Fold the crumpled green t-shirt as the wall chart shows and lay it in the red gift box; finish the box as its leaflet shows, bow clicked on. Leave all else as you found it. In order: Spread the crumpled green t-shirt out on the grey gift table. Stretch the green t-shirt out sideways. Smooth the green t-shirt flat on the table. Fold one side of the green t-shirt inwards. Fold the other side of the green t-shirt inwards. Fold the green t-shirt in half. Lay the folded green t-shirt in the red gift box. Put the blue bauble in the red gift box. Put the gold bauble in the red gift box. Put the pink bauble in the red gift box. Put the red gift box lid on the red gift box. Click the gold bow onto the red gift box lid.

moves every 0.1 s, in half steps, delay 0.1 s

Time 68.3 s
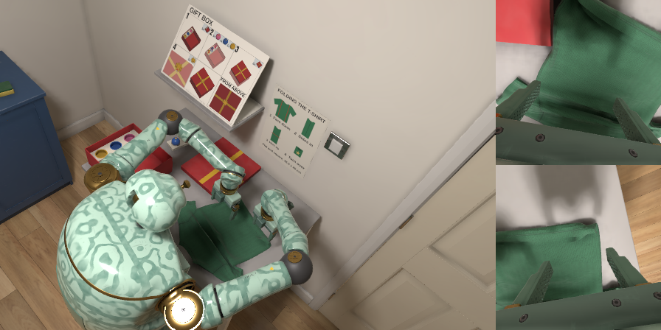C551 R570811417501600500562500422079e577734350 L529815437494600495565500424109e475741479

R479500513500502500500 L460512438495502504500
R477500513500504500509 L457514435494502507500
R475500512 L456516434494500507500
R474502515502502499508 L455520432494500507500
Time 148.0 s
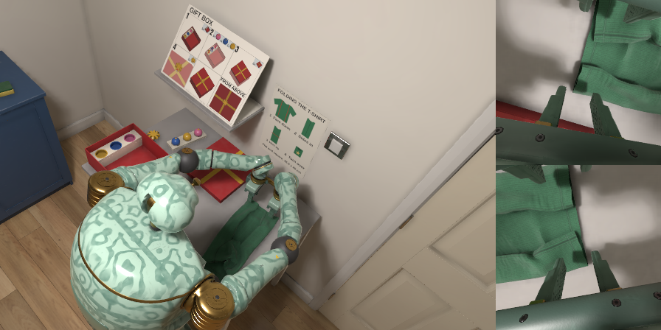C551 R587824447500600500554500584039e579765375 L563824464500600500445500416037e491765458

hold
hold
R499502498 L499502498
R499508498 L499506498
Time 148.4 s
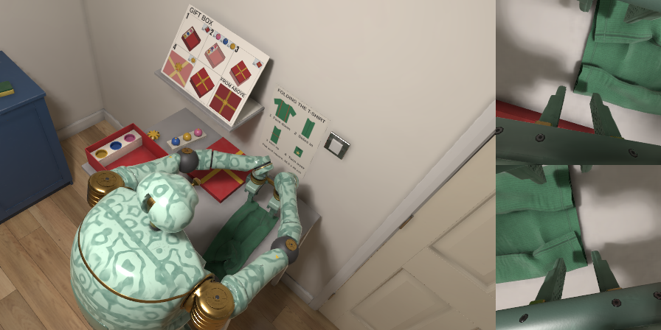C551 R587824447500600500555500584039e578765376 L563824464500600500445500416037e491766458

R502512499 L499512498
R504514499500500500497 L501516497
R506518498 L501518497
R506520498 L501518497499498498500
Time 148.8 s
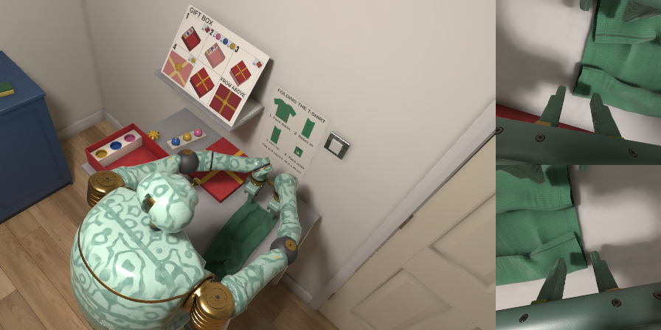C551 R588827446500600500555500584036e578767376 L563828464500600500445500416037e491767457

R504518499 L501518497
R504516499 L499516498
R503512497 L499512498
R501508497 L500508500
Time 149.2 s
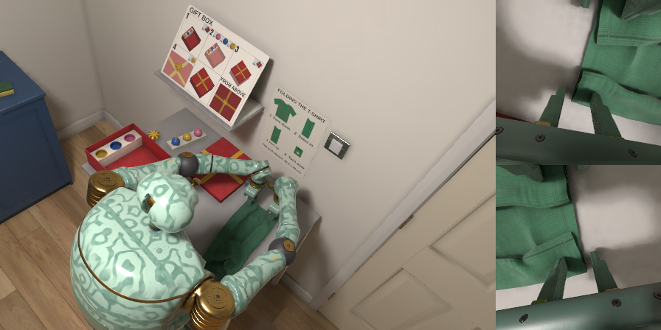C551 R589831446500600500555500584036e577769376 L564832464500600500446500416037e491770456

R502504499
L499500498
hold
hold
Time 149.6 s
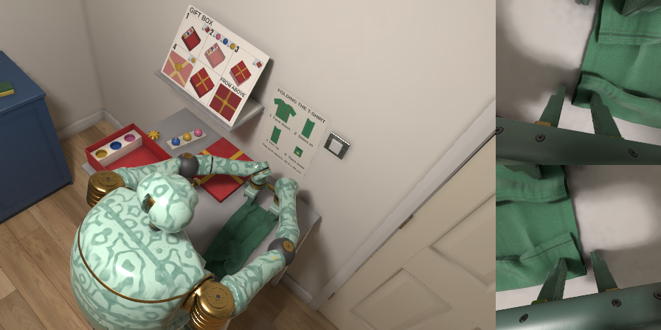C551 R589832446500600500555500584036e577769376 L564833463500600500446500416037e491770456

L500498500
R497500499 L500500500
R499502498 L500502500
R499504498 L499504498
R500506500 L499504498
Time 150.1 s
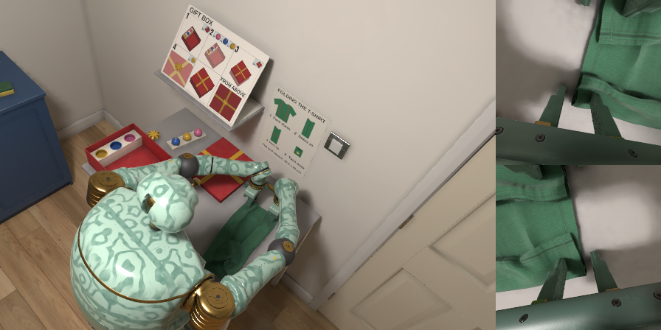C551 R589832446500600500555500584036e577769376 L564833463500600500446500416037e492770456

L500506500
R499504498 L500506500
R499506498500500500492 L499506498500500500491
R499504496 L497506497
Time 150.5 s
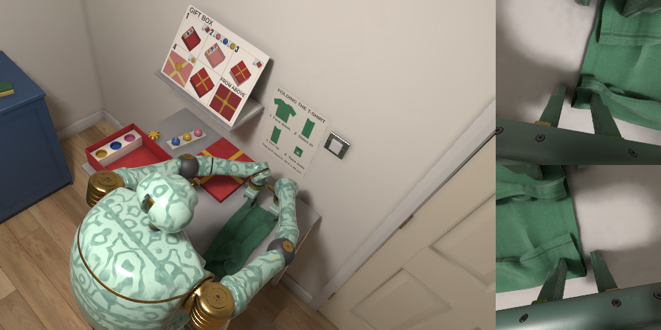C551 R589833446500600500554500584028e576769376 L564834463500600500446500416028e492770455

R496504495499500498493 L496504495500500500493
R496506495 L496504495
R495504493502500499492 L496506495500500500492
R496504491 L495506493
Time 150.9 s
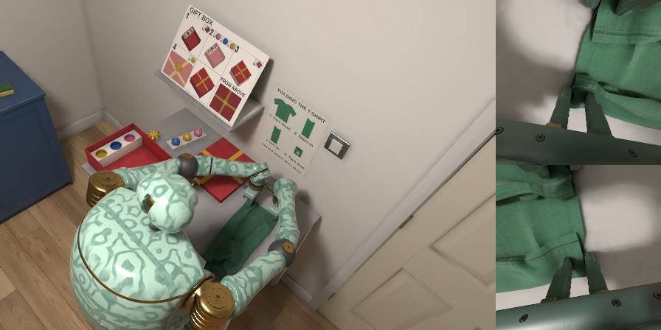C551 R588832445501600500554500584013e578770374 L563834462501600499446500416013e491771456

R497506493500500500495 L495506493501500502495
R497506493 L493506494
R497506493500500500495 L495506493
R495506493 L494506491
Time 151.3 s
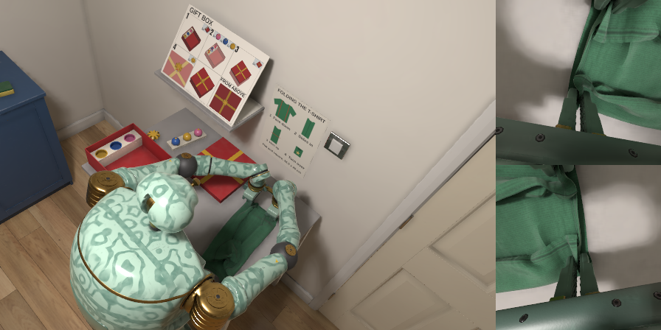C551 R588833444501600501554499584003e579770373 L562834461500600500446500416007e490771457

R496506495 L493506494
R499504496
hold
R499506498
hold
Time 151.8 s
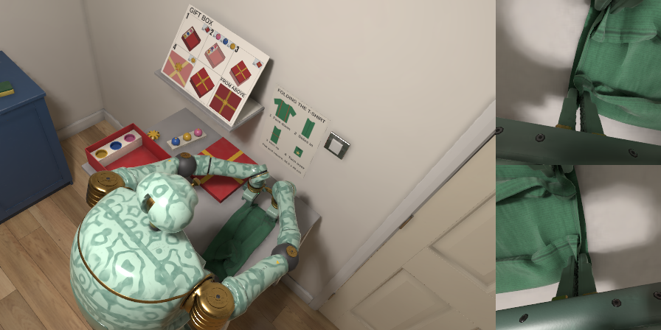C551 R587833443500600501554499584003e580770372 L562834460500600500446500416007e489771458

hold
R499500496498500501500 L497500499
R499496496 L497494497
R499488496 L496488495
R498478494 L495480493500502500495
R497474493 L493474494
